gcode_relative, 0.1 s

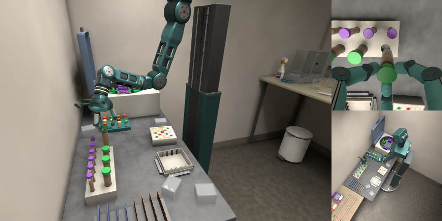R 493 122 183, 1 0 -100, -58 -82 -1, 28, tips 0 -22 152, 19 11 152, -20 11 152. Base. Camera 526 893 610, -37 -83 -42, -92 40 3

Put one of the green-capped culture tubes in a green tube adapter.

G91 G1 X-5.0 Y-14.2 Z12.8 A0.0 B-0.1 C-1.5 S13.1
